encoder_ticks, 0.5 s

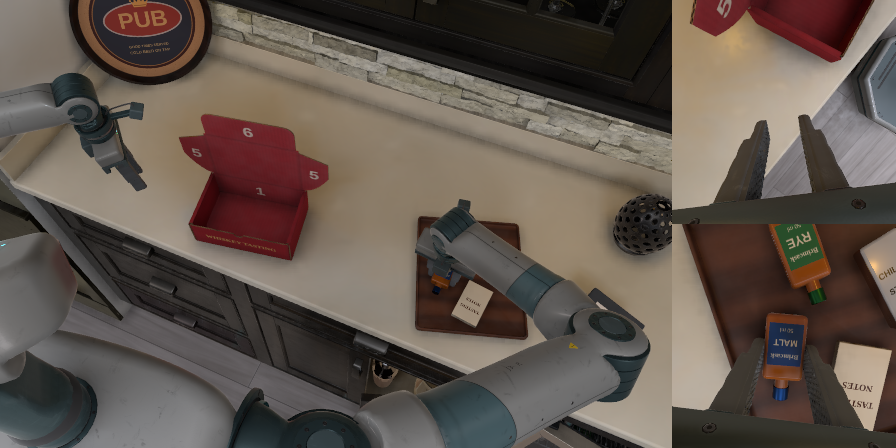R joints 66 52 -95 96 61 -64 68, 607 -358 24, 16 -5 -99, -26 -97 1, 42. L joints 77 58 -88 108 80 -76 -3, 584 334 179, 9 -8 -99, -80 -60 -2, 33. Torso joints 937. Base. Camera 14 -276 1151, 50 14 -85, 26 -96 -1
2795,2637,967,3141,2746,1315,2816,42,2926,2713,1042,3273,2953,1180,2013,33,937,0,0,2048

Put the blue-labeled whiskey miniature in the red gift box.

2884,2598,987,3252,2786,1195,2867,36,2926,2713,1042,3272,2953,1180,2012,33,937,0,0,2048
